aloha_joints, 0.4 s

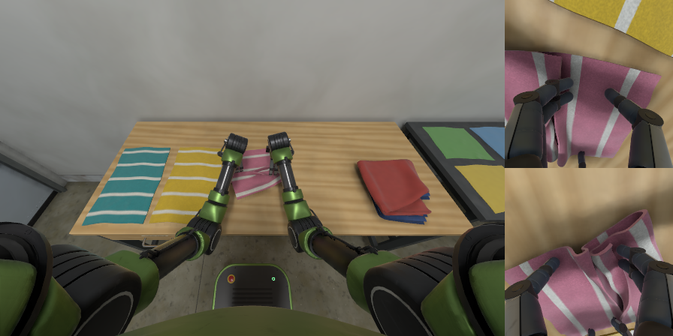R joints -14 22 92 -12 -81 -161, 624 -108 823, -8 1 -100, -99 12 8, 85, tips 0 -53 146, 12 48 146, -12 51 147. L joints -18 22 92 -20 -80 -150, 629 78 830, 0 -1 -100, 97 24 0, 45, tips 0 32 145, 12 -31 147, -12 -30 146. Torso joints 538. Base. Head 0 54. Camera 107 0 1534, 58 0 -81, 0 -100 0
[-0.321, 0.387, 1.613, -0.355, -1.393, -2.618, 0.36, 0.000, 0.032, 0.145, 0.012, -0.031, 0.147, -0.012, -0.030, 0.146, -0.238, 0.388, 1.605, -0.207, -1.410, -2.812, 0.67, 0.000, -0.053, 0.146, 0.012, 0.048, 0.146, -0.012, 0.051, 0.147, 0.538, 0.000, 0.000, 0.000, 0.001, 0.950]

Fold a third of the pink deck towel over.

[-0.321, 0.386, 1.614, -0.355, -1.394, -2.618, 0.36, 0.000, 0.033, 0.145, 0.012, -0.031, 0.147, -0.012, -0.031, 0.146, -0.240, 0.360, 1.643, -0.196, -1.409, -2.835, 0.71, 0.000, -0.055, 0.145, 0.012, 0.053, 0.146, -0.012, 0.054, 0.146, 0.538, 0.000, 0.000, 0.000, -0.002, 0.950]
